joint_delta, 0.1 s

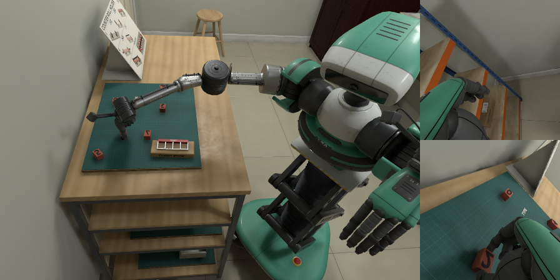R joints 104 40 -107 39 68 -94 106, 613 -531 40, -1 0 -100, -29 -96 0, 17, tips 15 24 124, 15 69 125, 6 44 72, -10 40 64, -21 40 57. L joints 143 69 -86 116 96 -97 48, 426 249 331, 0 0 -100, -100 0 0, 96, tips 15 12 123, 21 -106 124, 4 -106 125, -13 -107 122, -28 -104 102. Torso joints 202. Base. Camera 869 266 816, -47 -53 -71, -80 60 8

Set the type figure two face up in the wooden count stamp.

R515506503513496485497485t501512497i501489498m500500497r500500497l500500499 B500500500
